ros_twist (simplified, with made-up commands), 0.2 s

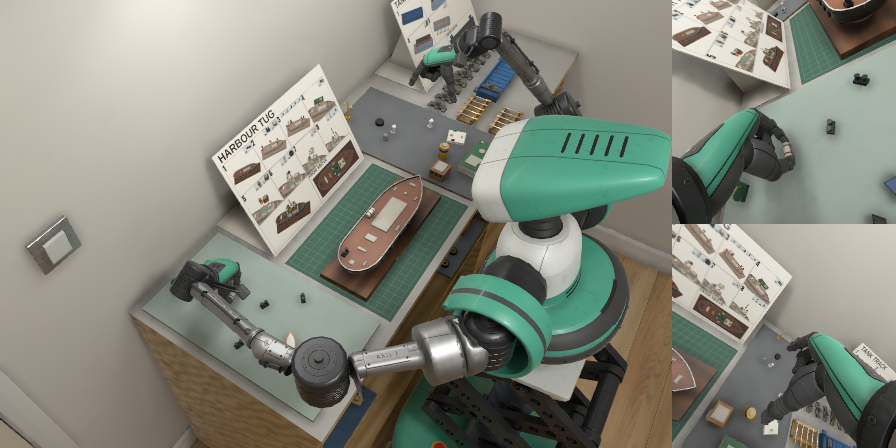R 468 -346 255, 1 1 -100, 100 -1 1, 72, tips 15 -12 123, 15 105 124, 6 44 74, -9 40 66, -21 39 60. L 622 300 26, -1 0 -100, -30 95 0, 9, tips 15 -31 124, 17 -66 125, 7 -43 69, -10 -40 61, -20 -39 55. Base. Camera 26 771 1155, 35 -53 -77, -84 -55 0

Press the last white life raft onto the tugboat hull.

right_twist: {linear: {x: 0.000, y: 0.000, z: 0.000}, angular: {x: 0.00, y: 0.00, z: 0.00}}
right_gripper: {position: 0.072}
right_thumb: {thumb_x: 0.000, thumb_y: 0.000, thumb_z: 0.000}
right_index: {index_x: 0.000, index_y: 0.000, index_z: 0.000}
right_middle: {middle_x: 0.000, middle_y: 0.000, middle_z: 0.000}
right_ring: {ring_x: 0.000, ring_y: 0.000, ring_z: 0.000}
right_little: {little_x: 0.000, little_y: 0.000, little_z: 0.000}
left_twist: {linear: {x: 0.000, y: 0.000, z: 0.000}, angular: {x: 0.00, y: 0.00, z: 0.00}}
left_gripper: {position: 0.000}
left_thumb: {thumb_x: 0.000, thumb_y: 0.000, thumb_z: 0.000}
left_index: {index_x: 0.000, index_y: 0.000, index_z: 0.000}
left_middle: {middle_x: 0.000, middle_y: 0.000, middle_z: -0.013}
left_ring: {ring_x: 0.001, ring_y: 0.001, ring_z: -0.013}
left_little: {little_x: -0.003, little_y: 0.000, little_z: -0.007}
cmd_vel: {linear: {x: 0.000, y: 0.000}, angular: {z: 0.00}}
